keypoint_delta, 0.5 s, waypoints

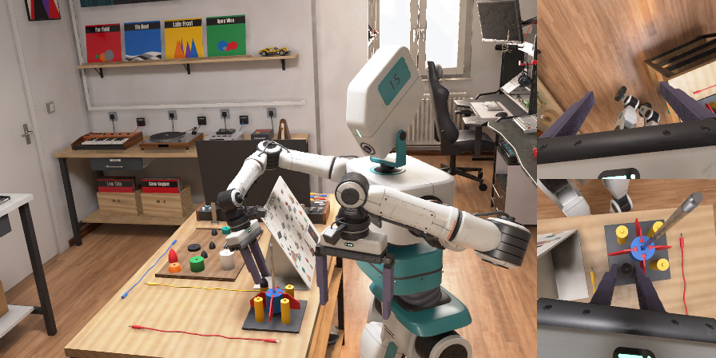R -75 779 1436, 30 94 -14, -46 1 -89, 35. L 142 607 971, 0 100 1, -88 0 48, 128. Base. Camera 890, -2 31 95, 100 7 0

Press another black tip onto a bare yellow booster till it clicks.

R461443575501500473477499489 L500500500
